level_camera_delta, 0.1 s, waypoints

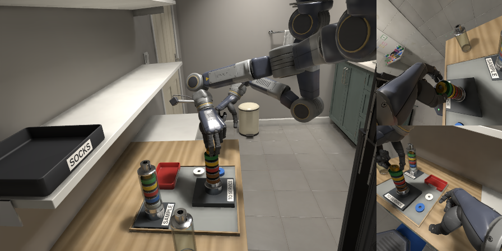R 118 452 995, 3 91 -42, -100 0 -6, 44, tips 15 7 125, 16 87 126, 6 44 74, -10 40 66, -21 39 60. L 33 428 765, 0 100 0, -32 0 95, 39, tips 15 -20 124, 24 -74 125, 7 -74 125, -10 -40 62, -22 -40 55. Base. Camera 632, -4 40 92, 99 10 0

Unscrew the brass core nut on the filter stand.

R501500500500500500500t500500500i500500500m501500500r500500499l500500499 L501499500500602500501t500500500i501500500m500500500r500500503l501501503 B500500500
